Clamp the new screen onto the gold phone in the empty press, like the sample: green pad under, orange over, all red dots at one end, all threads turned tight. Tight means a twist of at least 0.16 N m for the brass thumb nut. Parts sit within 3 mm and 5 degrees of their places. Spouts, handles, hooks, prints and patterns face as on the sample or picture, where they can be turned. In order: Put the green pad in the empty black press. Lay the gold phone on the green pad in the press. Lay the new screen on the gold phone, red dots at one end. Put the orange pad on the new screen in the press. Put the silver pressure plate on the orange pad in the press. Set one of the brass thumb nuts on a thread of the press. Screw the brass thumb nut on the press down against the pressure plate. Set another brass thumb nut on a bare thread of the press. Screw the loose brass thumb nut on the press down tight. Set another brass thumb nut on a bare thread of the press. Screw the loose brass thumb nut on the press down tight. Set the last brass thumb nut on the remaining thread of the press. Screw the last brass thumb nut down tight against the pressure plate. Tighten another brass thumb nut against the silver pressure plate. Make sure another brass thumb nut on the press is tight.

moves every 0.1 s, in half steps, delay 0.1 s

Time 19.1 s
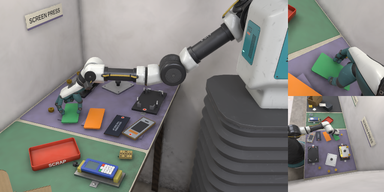C530 R431664500499600500401499489049t515516624i524578625m506581625r490540560l479541554e533608491

R502470499l500500498
R502454499500500500500
R504450498t501509499i500495499m500493499r500501498l500501499
R504458498t500506499i500494499m500494499l500501499
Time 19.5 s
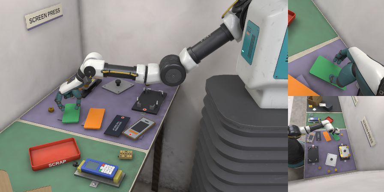C530 R431657500499600500401499489038t515524623i524576625m506576625r490541557l479541552e534609491

R504470498501500497500t500498501i500496500m500497501r500499509l500498508
R501484497t500497501i500501501m500501501r500499509
Rt500496501i500501501m500500501
Rt500501500i500499500m500499500
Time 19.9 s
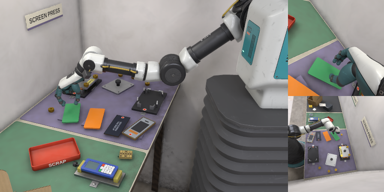C530 R431654500500600500401500489036t515523624i524574625m506574625r490540565l478539559e533608491

Rt500495500i500502500m500501500
R497506504500498500500t500484500i500514500m500514500
R489520510500496500500t500472500i500526500m500526500
R488526511t500475500i500522500m500525500
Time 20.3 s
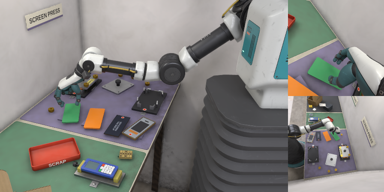C530 R430655501500600500401500488053t515513624i524582626m506581626r490541566l478539560e532607492

R493526504500498500500t500484500
R498516501501498502500i500506500
Rt500498500
hold
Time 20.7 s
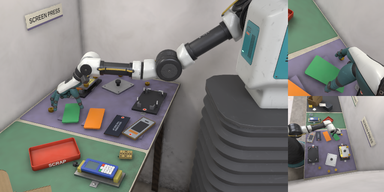C530 R428660502500600500401500487095t515492624i524602625m507602625r490541566l478539560e530604493

hold
R502512499
R502526499
R501526497
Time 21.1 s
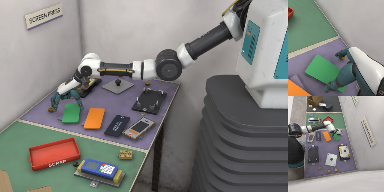C530 R428664503500600500401500487095t515492624i524602626m507602625r490541566l478539560e529603493

R503518496
R504510498
hold
hold
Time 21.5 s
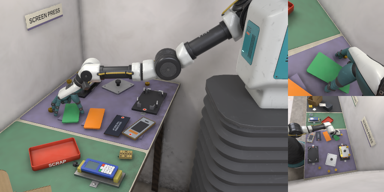C530 R428667503500600500401500487095t515492624i524602626m507602625r490541566l478539560e529603492

Rt500505500i500496500m500495500
hold
Rt500505500i500496500m500495500
Ri500497500m500495500
Rt500499500i500496500m500495500
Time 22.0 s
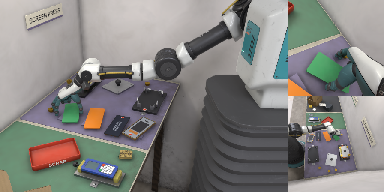C530 R428667503500600500401500487085t515497624i524597626m506597625r490541566l478539560e529603492

Rm500495500
Ri500497500m500495500
Ri500497500m500495500
Ri500497500m500495500
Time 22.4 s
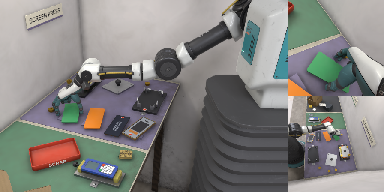C530 R428667503500600500401500487081t515495624i524593626m506590625r490541566l478539560e529603492

Ri500497500m500495500
Ri500497500m500495500
Ri500496500m500495500
Rm500495500
